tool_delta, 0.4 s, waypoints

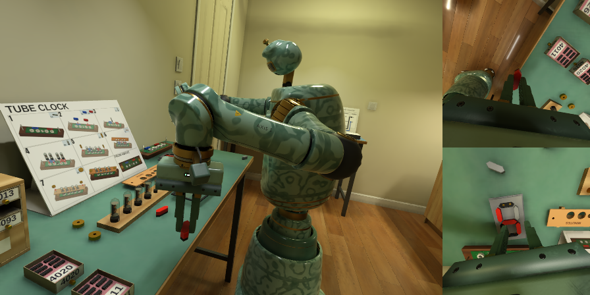R -157 257 1104, 0 100 -1, -5 -1 -100, 34. L -38 255 410, -1 100 0, -100 -1 0, 13. Base. Camera 365, 3 24 97, 99 -11 0

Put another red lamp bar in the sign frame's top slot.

R500500500500500500500 L500500500500500500496 B500498563
